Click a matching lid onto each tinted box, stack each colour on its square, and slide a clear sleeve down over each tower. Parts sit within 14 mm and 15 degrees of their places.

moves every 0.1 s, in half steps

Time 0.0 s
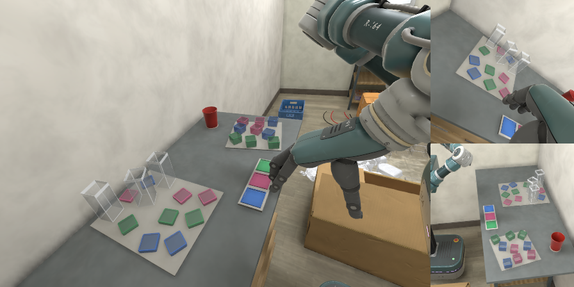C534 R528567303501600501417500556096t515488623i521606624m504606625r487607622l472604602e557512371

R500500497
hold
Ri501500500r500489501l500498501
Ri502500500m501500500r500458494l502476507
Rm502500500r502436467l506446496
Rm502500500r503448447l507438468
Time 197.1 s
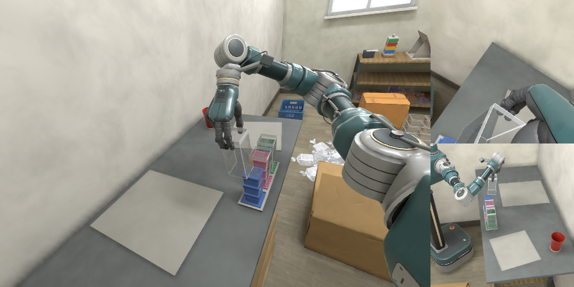C534 R503575364516599502452510413057t515510624i524581625m507582625r490543556l478542551e574562397

R540502498499486496500
R516502498
hold
hold
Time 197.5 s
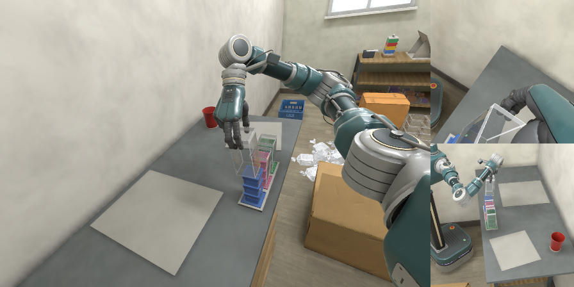C534 R507576364518598503456510411057t515510624i524581625m507582625r490543556l478542551e578563397

R500498497
Rt502518498m499491498
hold
R499500498
hold
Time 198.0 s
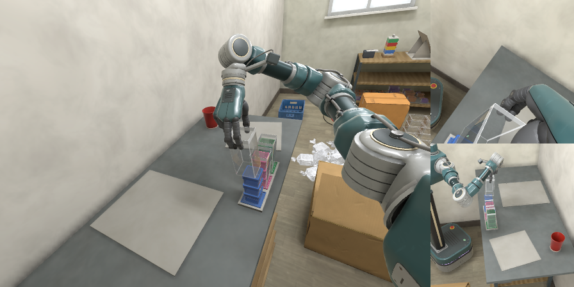C534 R507576364518598503456510411057t516510624i523581625m506581625r490543556l478542551e577563397

hold
R500498497
hold
R502500499502498499500
R508508501503498498500
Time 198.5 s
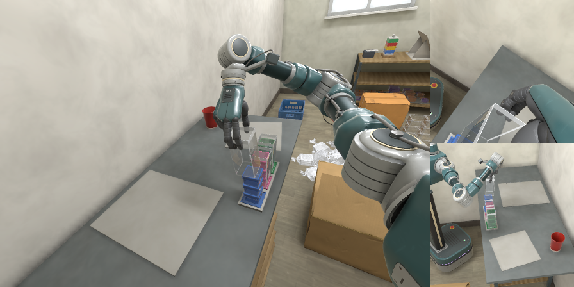C534 R507576364518598503456511411057t516510624i523581625m506581625r490543556l478542551e577563397

R511514502502496496500
R510516500
R507514500
R516508501
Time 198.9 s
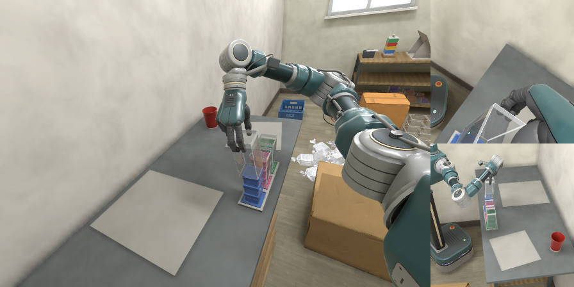C534 R508579365520598504458512410057t516510624i523581625m506581625r490543556l478542551e579563396

R523506501
R516516498t500518498i500490499
R499528496
R484540494
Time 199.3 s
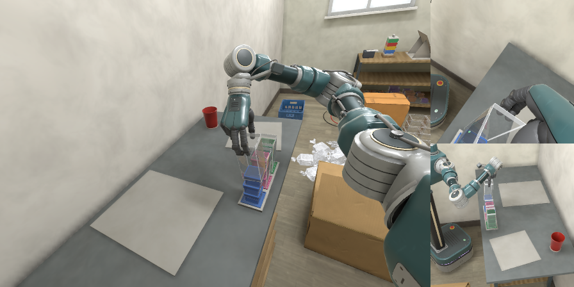C534 R510583365520598504458512410057t515510624i524581625m506581625r490543556l478542551e583563395

R479542495
R488532497e500506503
R499518498
R514508500
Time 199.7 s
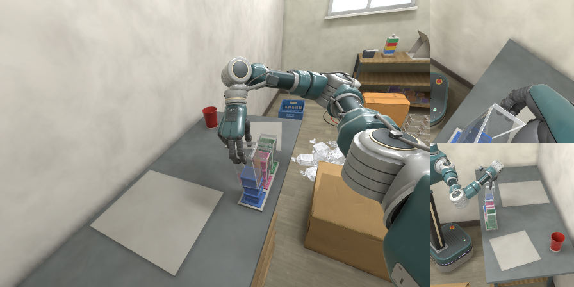C534 R508589365520598504458512410057t515510624i524581625m506581625r490543556l478542551e583563395

R523506501
R516516498
R500528497
R485540496502502499500
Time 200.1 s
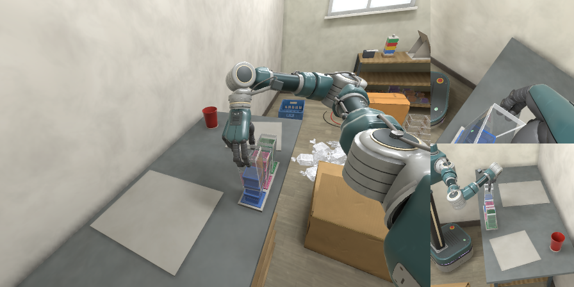C534 R511594365520598504458512410057t515510624i524581625m506581625r490543556l478542551e587564394

R480542497
R487532495
R499518498
R514508500
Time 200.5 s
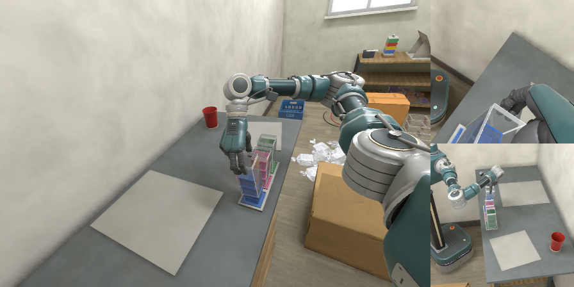C534 R509600365520598504457513410057t515510624i524581625m506581625r490543556l478542551e586563395

R523506501500502503500
R517514500499500506500
R508526501497500507500
R501536502497500507500
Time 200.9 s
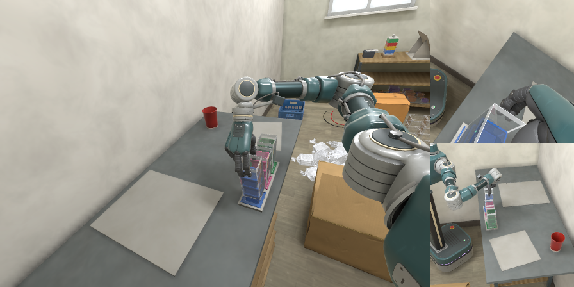C534 R512604366517599503457510411057t515510624i524581625m506581625r490543556l478542551e591563393

R500538503499500506500
R500528500
R499516498
R492506496
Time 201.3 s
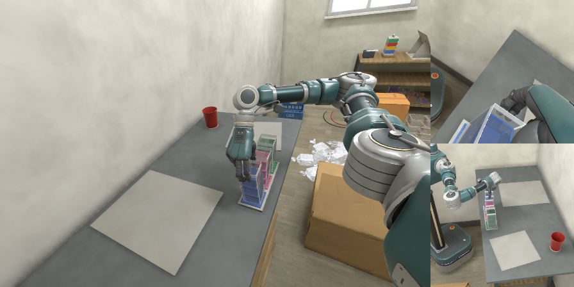C534 R511609366515599503457509410057t515510624i524581625m506581625r490543556l478542551e593564392

R490504497500500503500e491508501
R500504497497500507500
R513506501497500510500
R523506501497500512500
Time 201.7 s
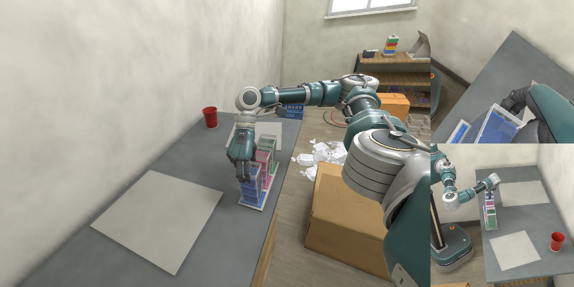C534 R512610366510599501456506410057t515509624i524581625m506581625r490543556l478542551e595565391

R521506502495500511500
R513504501497500507500
hold
hold
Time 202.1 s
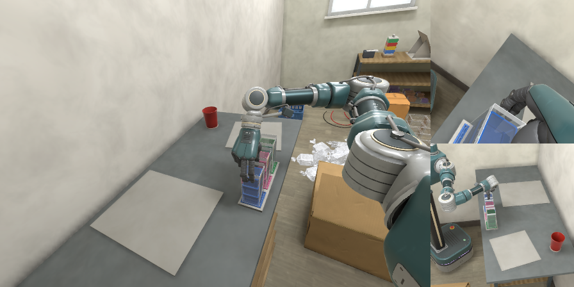C534 R514611366506600499456502410057t515510624i524581625m506581625r490543556l478542551e600566389

Rt501517499i499491500m500492499
Rt500507500i500496500m500496500
Rt500499500i500501500m500501500
Rt500499500
Rt500499500i500502500m500502500
Rt500498500i500502500m500502500
Rt500496500i500504500m500504500
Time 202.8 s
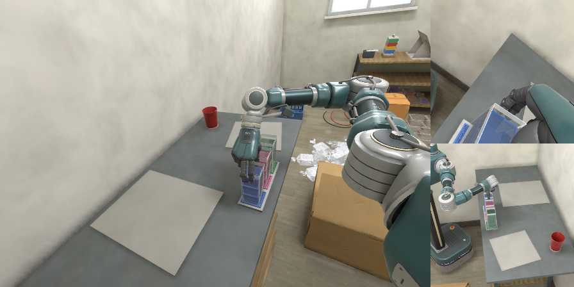C534 R514611366506600500456502410062t515507624i524584625m506584625r490543556l478542551e600566389

Ri500505500m500505500r500500503l501498502
Rt500498500r500499504l500499503
Rr500498507l501498506
R500498497r500499504
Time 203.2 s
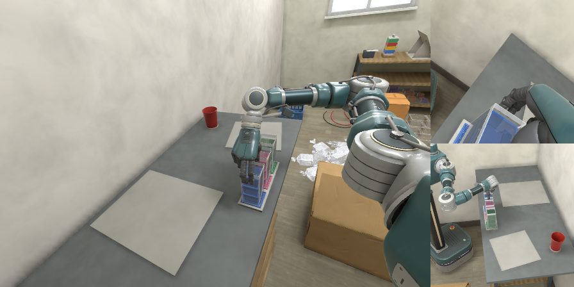C534 R514611366506600500456502410069t514504624i524588625m506589625r490541561l478540556e600566389

R502476496r500500504l500500503
R504446492r500500502l500500502
R517414478r500500502
R531394461r500500502e505502497
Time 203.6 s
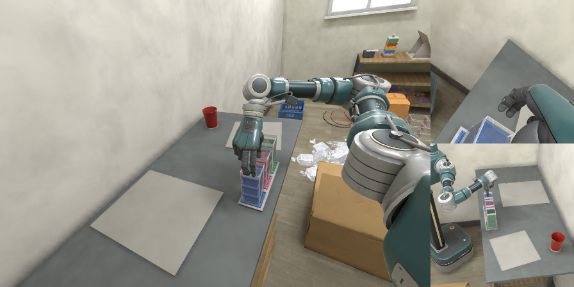C534 R516598364506600500456502410069t514504624i524588625m506589625r490541564l478539558e600566389

R537404456t501501500r500500502l501500501
R535430460r500499501
R525462473r500499501
hold
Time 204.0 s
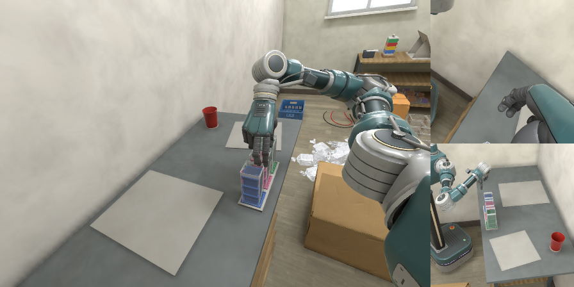C534 R522586357506600500456503410069t515505624i524588625m506589625r490540566l479539559e602566388

hold
hold
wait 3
R498500497
hold
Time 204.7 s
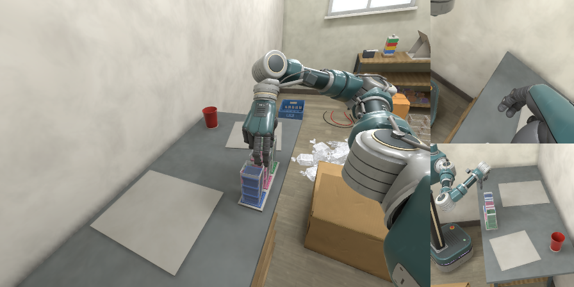C534 R522586357506600500456502410069t515505624i524588625m506589625r490540566l479539559e602566388

R498500497
hold
hold
hold
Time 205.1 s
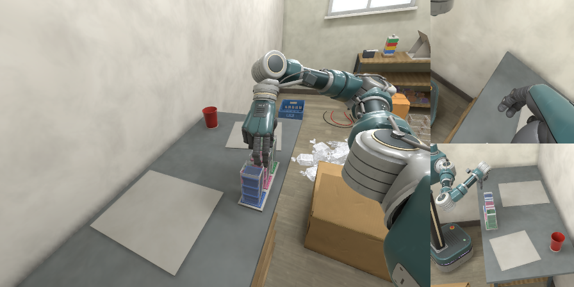C534 R522586357506600500456502410069t515505624i524588625m506589625r490540566l479539559e602566388

hold
hold
hold
hold
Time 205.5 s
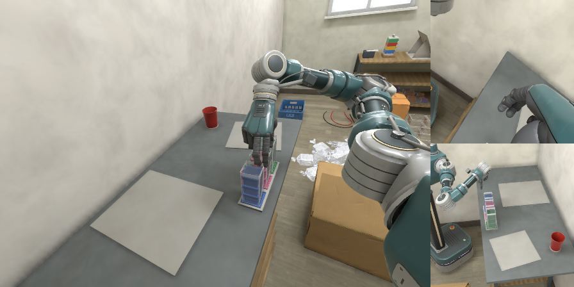C534 R522586357506600500456502410069t515505624i524588625m506589625r490540566l479539559e602566388

done
